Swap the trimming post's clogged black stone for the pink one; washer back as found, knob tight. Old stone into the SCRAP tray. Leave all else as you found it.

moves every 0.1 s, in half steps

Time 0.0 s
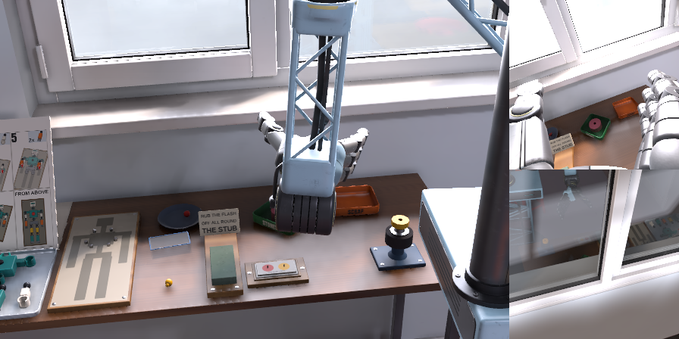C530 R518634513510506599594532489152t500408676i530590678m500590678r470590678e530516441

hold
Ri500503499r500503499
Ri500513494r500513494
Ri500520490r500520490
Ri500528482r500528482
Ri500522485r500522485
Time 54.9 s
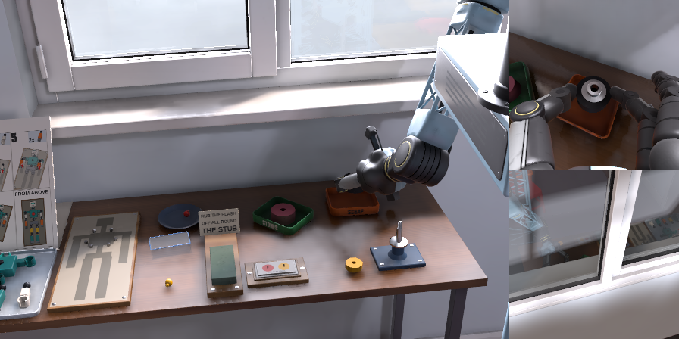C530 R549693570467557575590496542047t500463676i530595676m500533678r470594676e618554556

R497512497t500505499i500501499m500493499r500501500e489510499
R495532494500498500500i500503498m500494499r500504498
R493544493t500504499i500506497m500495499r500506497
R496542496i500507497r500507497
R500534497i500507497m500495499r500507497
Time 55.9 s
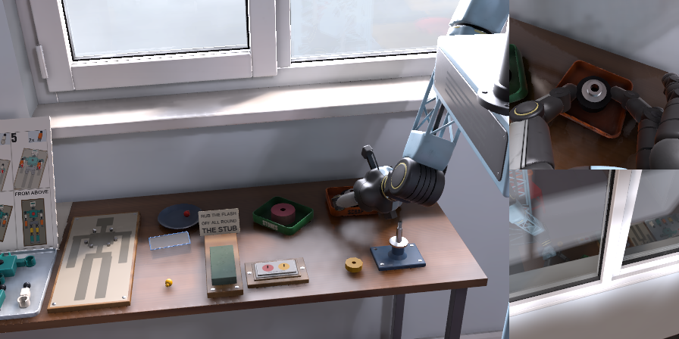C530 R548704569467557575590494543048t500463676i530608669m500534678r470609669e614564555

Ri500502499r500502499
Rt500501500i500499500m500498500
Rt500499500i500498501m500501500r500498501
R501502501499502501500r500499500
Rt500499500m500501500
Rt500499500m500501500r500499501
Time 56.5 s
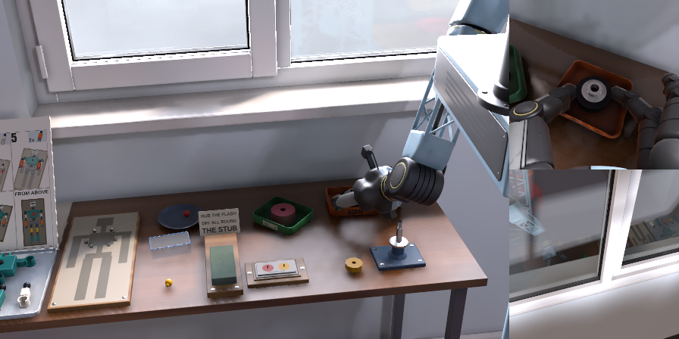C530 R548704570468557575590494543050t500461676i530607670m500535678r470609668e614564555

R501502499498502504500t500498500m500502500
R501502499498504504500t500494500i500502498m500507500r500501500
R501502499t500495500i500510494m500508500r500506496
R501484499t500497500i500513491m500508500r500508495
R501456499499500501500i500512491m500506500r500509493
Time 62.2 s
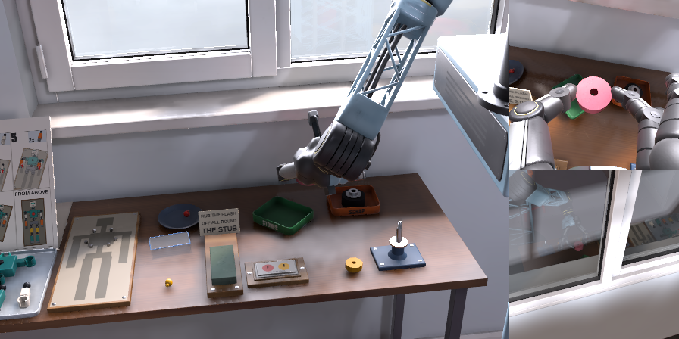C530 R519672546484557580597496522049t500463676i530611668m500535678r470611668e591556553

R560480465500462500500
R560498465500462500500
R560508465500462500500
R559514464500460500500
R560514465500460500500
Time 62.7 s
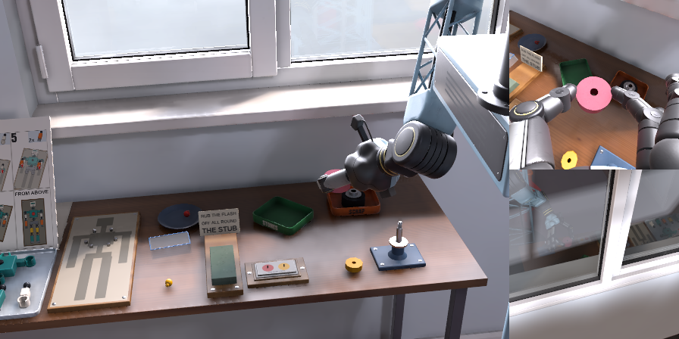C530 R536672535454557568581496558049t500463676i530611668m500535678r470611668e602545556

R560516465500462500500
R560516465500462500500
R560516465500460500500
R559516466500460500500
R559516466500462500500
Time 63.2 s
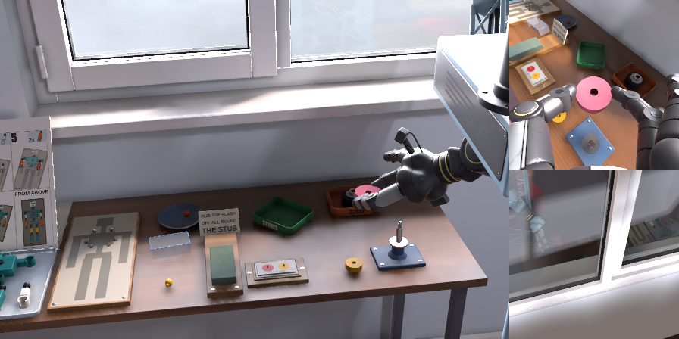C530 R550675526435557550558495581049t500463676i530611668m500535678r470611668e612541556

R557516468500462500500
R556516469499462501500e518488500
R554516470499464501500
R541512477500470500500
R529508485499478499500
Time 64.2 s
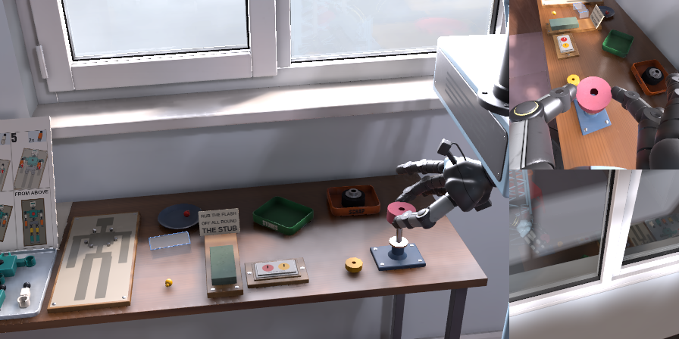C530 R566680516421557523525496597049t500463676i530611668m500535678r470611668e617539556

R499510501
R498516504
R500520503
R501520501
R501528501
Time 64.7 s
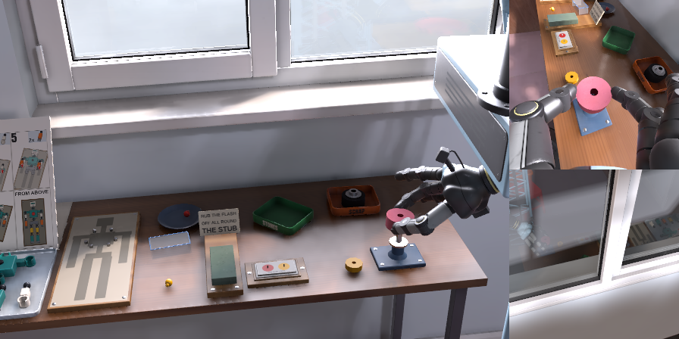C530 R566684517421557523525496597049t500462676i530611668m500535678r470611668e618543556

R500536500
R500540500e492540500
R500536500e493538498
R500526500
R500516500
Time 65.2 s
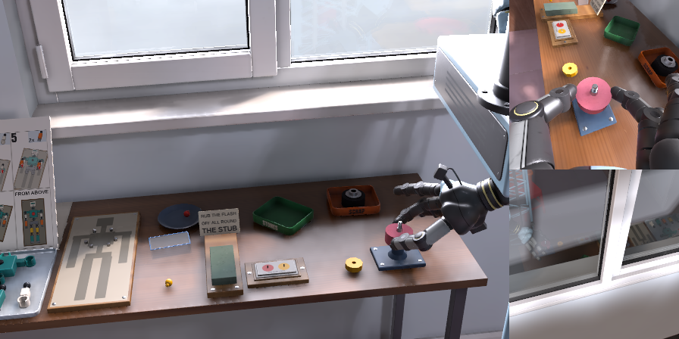C530 R566693517421557523525496597049t500462676i530611668m500535678r470611668e617552556

R500508500
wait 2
Rm500495499
Rt500499501i500501500m500499500r500501499
Rt500484505i500505497m500514504r500505497
Rt500464505i500509493m500530504r500510493
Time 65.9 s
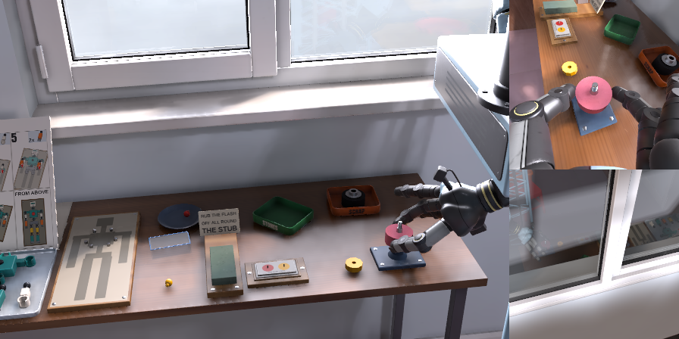C530 R566694517421558523525496597054t500460677i530613667m500537679r470612667e617553556

Rt500451500i500510492m500549500r500512491
Rt500459496i500509492r500509493
Rt500473495i500506495
Ri500503497m500513497
hold
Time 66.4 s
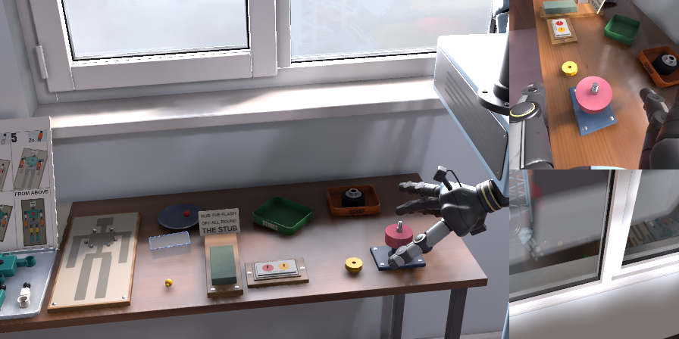C530 R566694517421558523525496597152t500409677i530624657m500588679r470624657e617553556

Rt500498499m500503499
R500484500502500496500t500503499m500496499
R500460500501500489500t500507500m500492500
R496446504501500480500t500509499m500490499
R492446512501500475500t500510500m500490500
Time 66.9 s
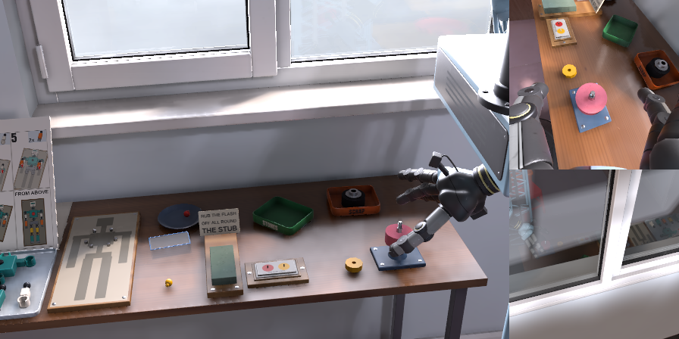C530 R565686518428565524525492597140t500416676i530624657m500580678r470624657e613542556

R489462521502498469500t500509499m500489499e412398485
R486478529502496466500t500508500m500489500
R482490534503496465500t500507500m500489500
R485492537505498463500t500507499m500489500
R485494537505500463500t500507499m500489500
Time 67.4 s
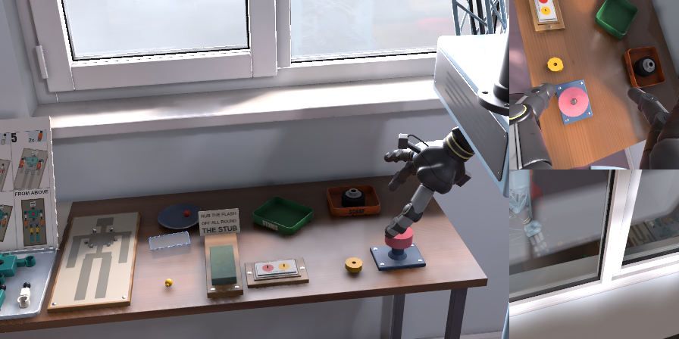C530 R563682526450583525519483597112t500427676i530624657m500563678r470624657e588518550

R484494536505500463500t500507499m500488500
R482494534505500463500t500508500m500488500
R484494536508500464500t500509500m500488500e369446429
R484494539508500464500t500509500m500488495e370458420
R482496540506498465500t500510500m500488490e379468418
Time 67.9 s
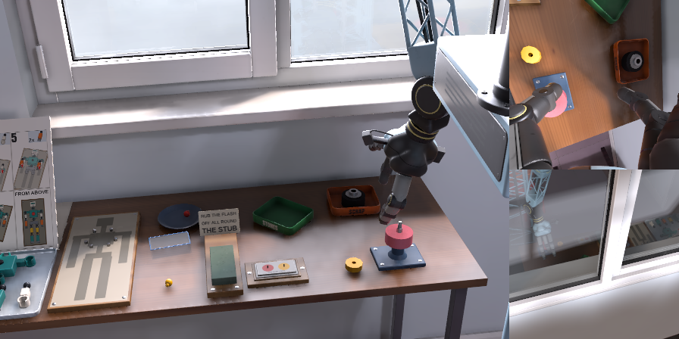C530 R559680536477593529511473596083t500438676i530624657m500545676r470624657e559504535

R480500544505494466500t500510500m500489485
R480504547505488469500t500510500m500490487
R480506547501482475500t500509499m500491491
R483510547500476479500t500510494m500496496
R487514546497472484500t500511490m500497499
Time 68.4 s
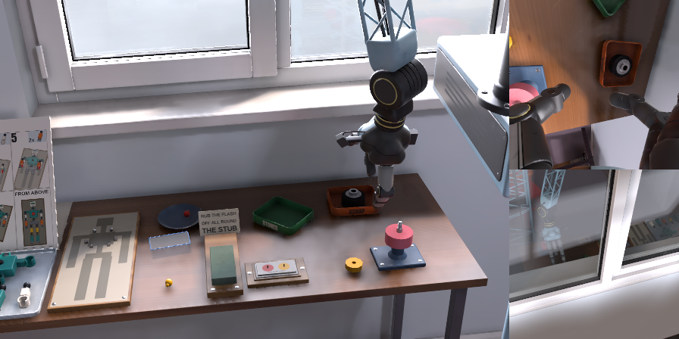C530 R555682548494596528490471595055t500453673i530624657m500531660r470624657e541502521

R486518542494468490500t500511485m500498500
R489518539491466492500t500511486
R489518536490466495500t500509492m500499500
R490516533489466497500t500503502i500497502m500492497r500497502
R491516535489466497500t500495504i500501500m500499500r500501500
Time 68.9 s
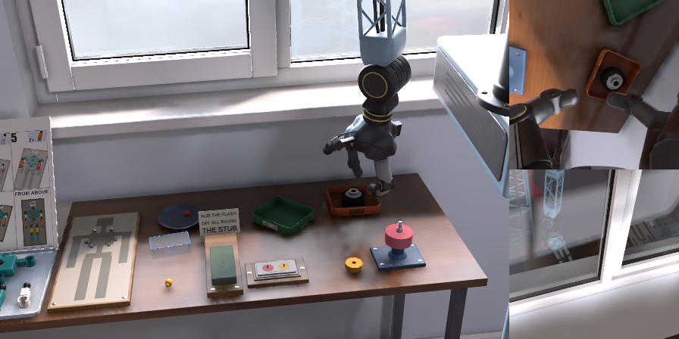C530 R551687558493598517458482589037t500466660i530623658m500527659r470623658e550504530

R492518536488466495500t500498499m500501500
R491518535488466495500t500502497i500502499
R488516535489466494500
R488516535490466495500t500503499
R490518533492468494500t500502499
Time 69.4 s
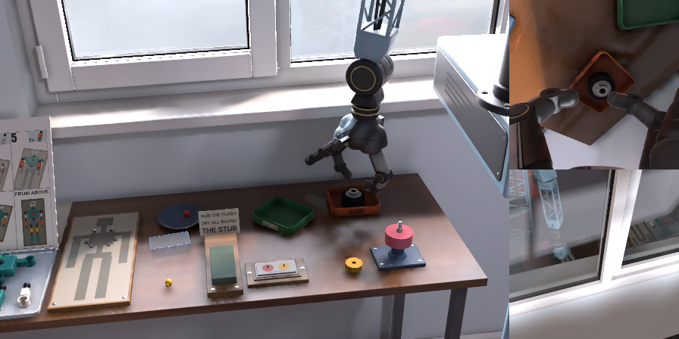C530 R549691566495600506434492574039t500466658i530625657m500529660r470625656e569510542

R490516533492470494500t500502500
R490512525493474493500
R493508519496482496500t500501500
R497506511499490499500
hold
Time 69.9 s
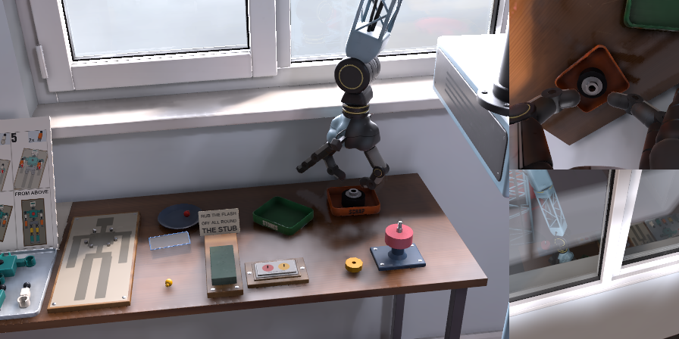C530 R547695572500600500419500559038t500468658i530625657m500529660r470625656e579517547

hold
R499498499500500500500
hold
hold
R503512500
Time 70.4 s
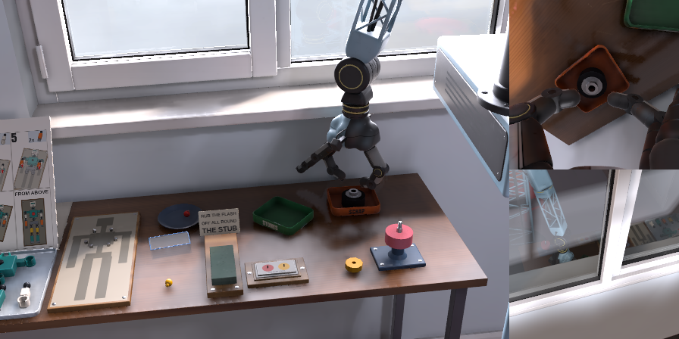C530 R547695572500600500419500559038t500468658i530625657m500529660r470625656e579517547

R507528502
R507538502
R503534500
R499524499
R500514500
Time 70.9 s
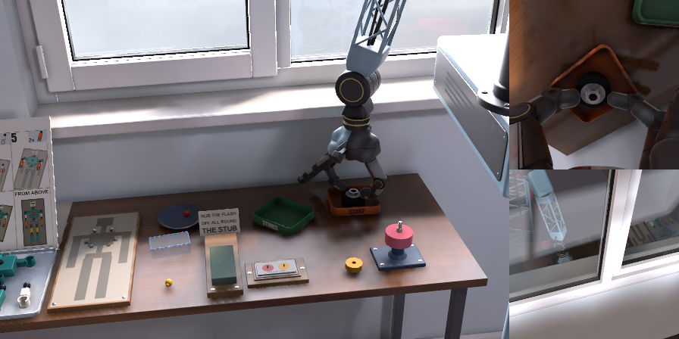C530 R548703572500600500419500559038t500468658i530625657m500529660r470625656e578524549

R500508500
hold
Rm500501501
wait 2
Rt500504500m500497501
R503502500t500507500m500494501
Rt500510501m500490501
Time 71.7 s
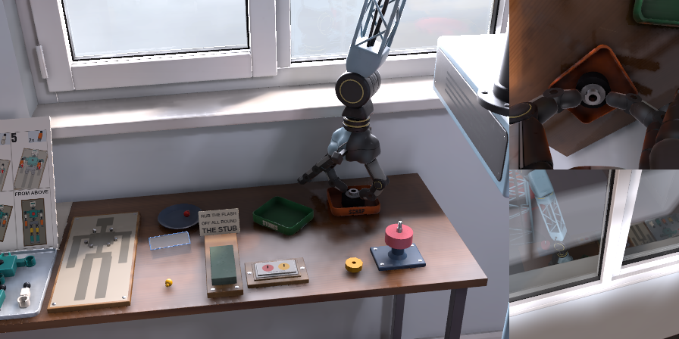C530 R548703572500600500419500559034t500470658i530625657m500527660r470625656e578525549

Rt500499500m500499500r500499501
Rt500501499i500498502m500497499r500496504
Rt500501498i500493506m500496497r500493506
Rt500503499i500491508r500493506
Ri500491507m500496499r500492506
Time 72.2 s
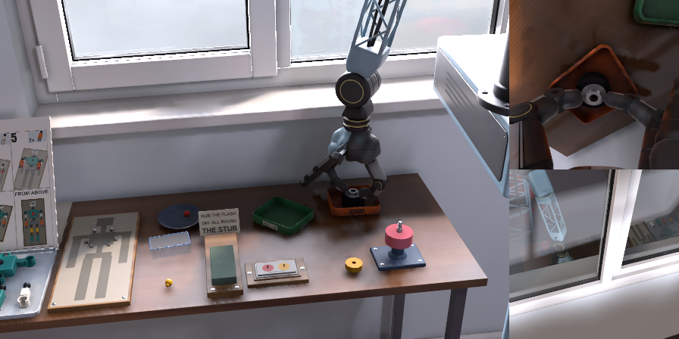C530 R548703572500600500419500559030t500472657i530618663m500525659r470619662e578525549

R501494501i500492506r500492506
R501484501i500494505r500492506
R500474500t500503499i500493505m500495498r500492505e514480501
R501468499i500496503r500492505e516474499
R500474500i500499500e510480499
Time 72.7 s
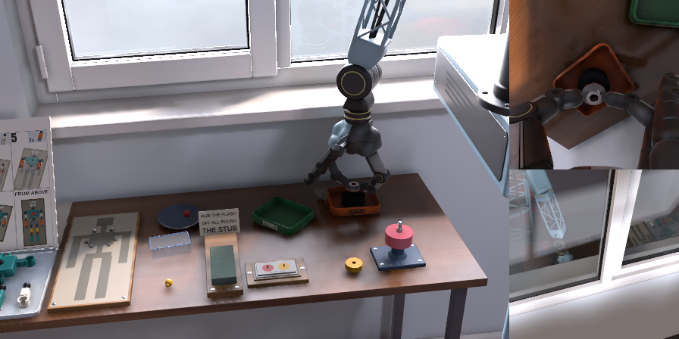C530 R548698572500600500419500559029t500472658i530607671m500525660r470608670e580520548

Rr500494503e504490499
hold
Rr500496502
hold
R505492485500494500500
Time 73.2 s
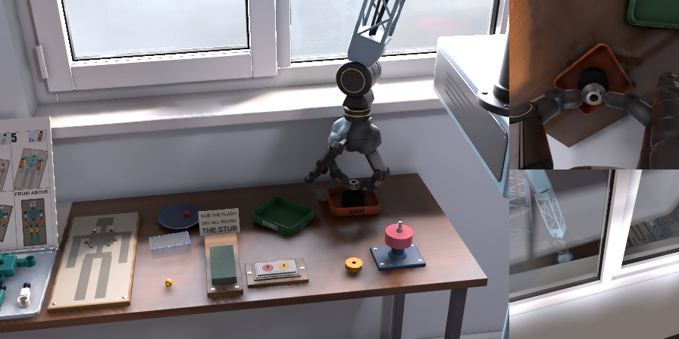C530 R548697572500600500419500559029t500472658i530605672m500525660r470601673e580519548

R512482465500484500500
R516468443500474500500
R520460426500468500500
R525458416500464500500
R525460414499462499500
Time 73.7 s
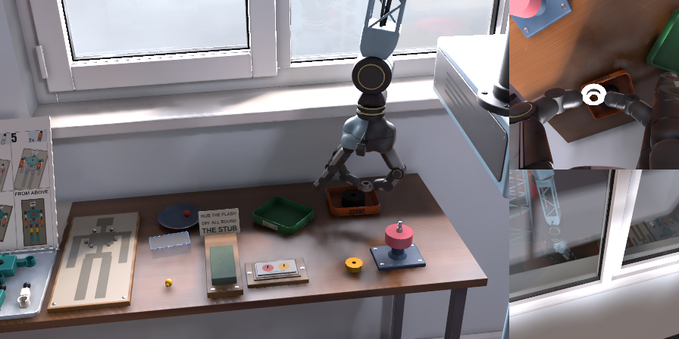C530 R553689557499600501408499538029t500472658i530605672m500525660r470601673e573507542

R525468414499462499500
R526476415499464499500
R525484414499464499500e407480441
R525494414499464499500e407496441
R525504416499462499500e408512442
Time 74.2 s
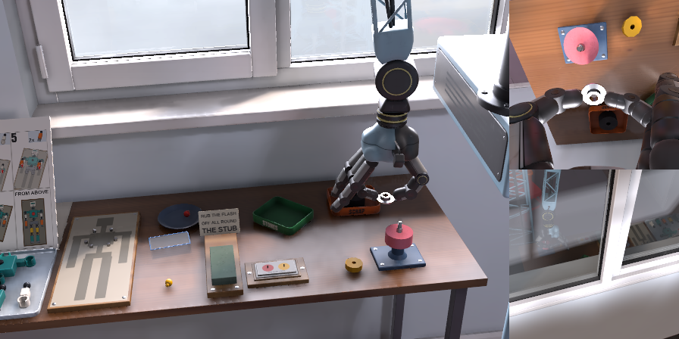C530 R559683534499600500400499504029t500472658i530605672m500525660r470601673e550499527

R524510419500464497500e404526438
R521508430501470499500e411530440
R516506448500478500500e433526452
R512504471500486500500e461518471
hold
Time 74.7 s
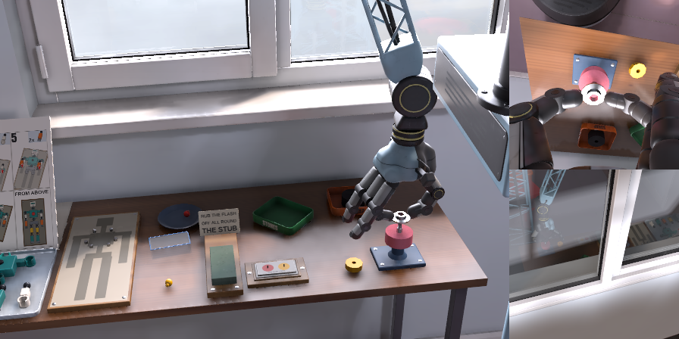C530 R564684518500600500402500479029t500472658i530605672m500525660r470601673e531505514

hold
hold
R499508499
R497518500
R497522500
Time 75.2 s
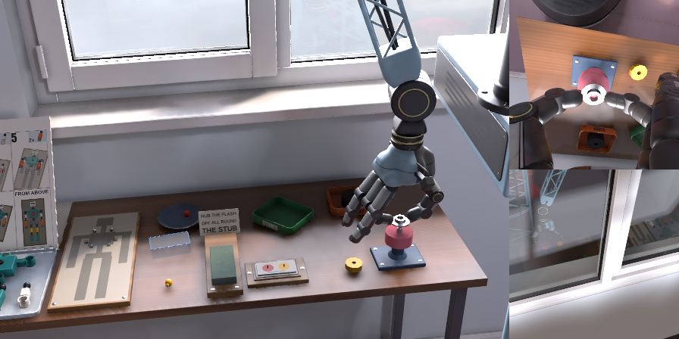C530 R564686518500600500402500479029t500472658i530605672m500525660r470601673e530507514

R500520500
R501518499
R501516499
R500516500
R500512500
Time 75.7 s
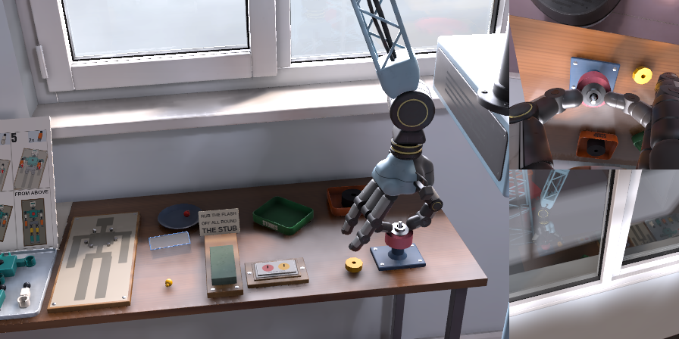C530 R564691518500600500402500479029t500472658i530605672m500525660r470601673e528513515

R500506500
R500502500
hold
hold
Rt500502499i500503498m500498499
R500500500500498500500t500500501i500501500m500499500
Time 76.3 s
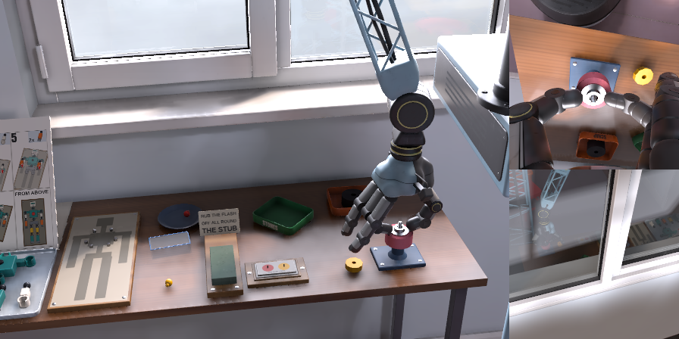C530 R564692518500600500402500479029t500472658i530604673m500524660r470601673e528514515

Rt500499500m500501500
hold
R500500500500498500500t500498500m500502500
Rt500498500m500503500r500502499
Rt500493501i500503499m500506500r500504498
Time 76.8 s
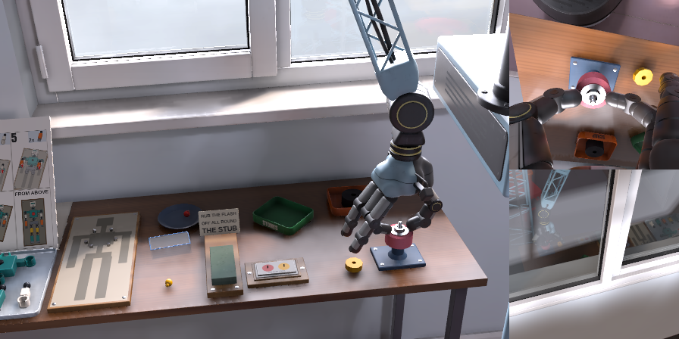C530 R564692518500600500403500477033t500470658i530605672m500527660r470602673e527514514

R500496500500498500500t500493500i500511492m500507500r500514492
R497472500500492500500i500514489r500516489
R488450495500484500500i500512491r500515490
R453458483500482500500t500499500i500509493r500510492
R420480470500482500500r500508494
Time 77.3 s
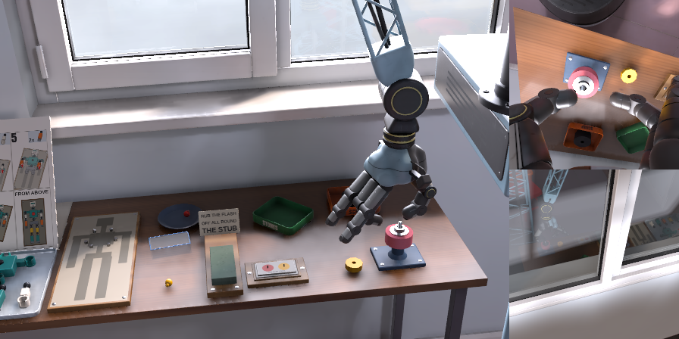C530 R560685516500600500405500468045t500464658i530617664m500533660r470619661e527505510

R397494466500482500500i500506495r500505496
R401498465500482500500i500506494
R435500475500474500500r500501499
R471502488500460500500i500502498
R493502498500434500500i500505496e467512457
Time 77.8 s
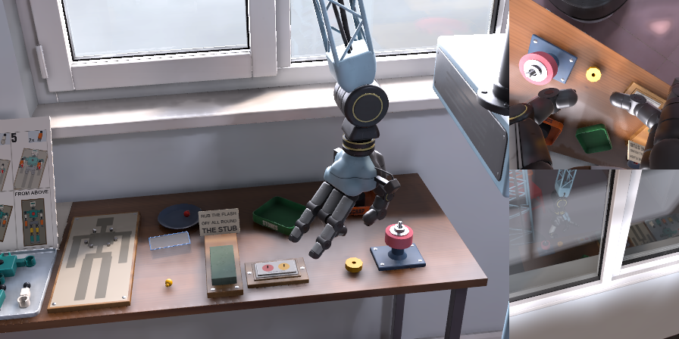C530 R540684509500600500419500441045t500464658i530620661m500533660r470624657e519502498

R500502500499408501500i500505496
R500502500499396501500e442530420
R501504501501394501500
R500502500501394501500
R501502499503394500500
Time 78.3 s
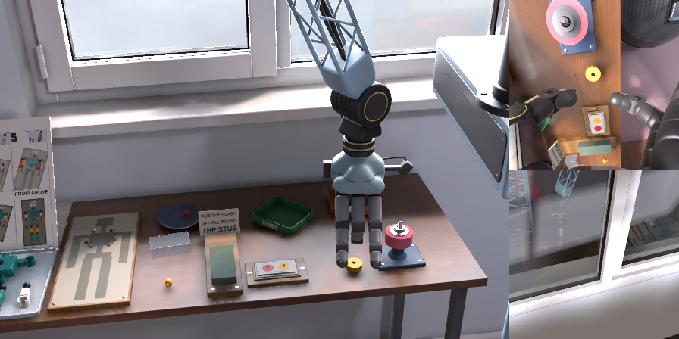C530 R539685509500600499503499400045t500464658i530624658m500533660r470625657e505511478

R501502501503398500500
R501504499501404501500
R500516500500424500500
R501530501501448501500
R501542501501464501500
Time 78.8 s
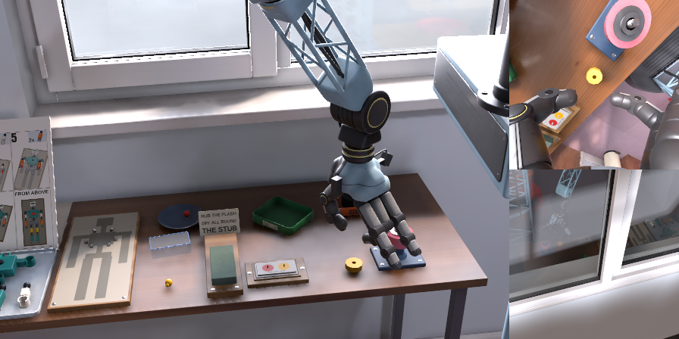C530 R539688510500600499565500424045t500464658i530623658m500533660r470625657e496524461

R501552499500470500500e483572475
R501544499500478500500e487558479
R501526499501488501500
R500510500501496501500
hold
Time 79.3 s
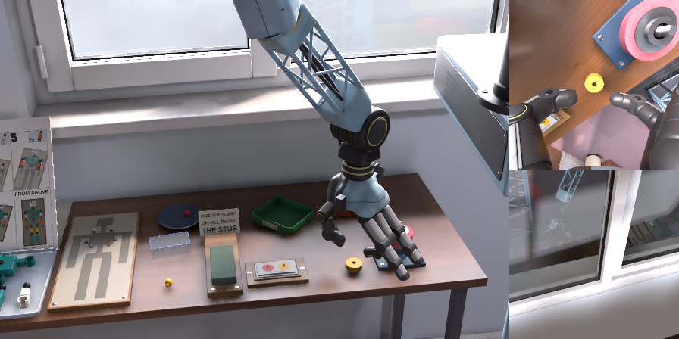C530 R539697509500600500578500437045t500464658i530623658m500533660r470625657e493536458

hold
R506522500
R506544500
R504550502
R500542500
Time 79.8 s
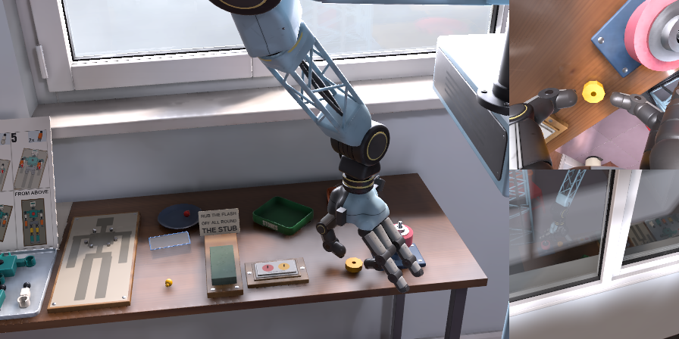C530 R540706510500600500577500437045t500464658i530623658m500533660r470625657e493543459

R501530499
R500518500
hold
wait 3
Rm500499500
Rt500504500m500495500
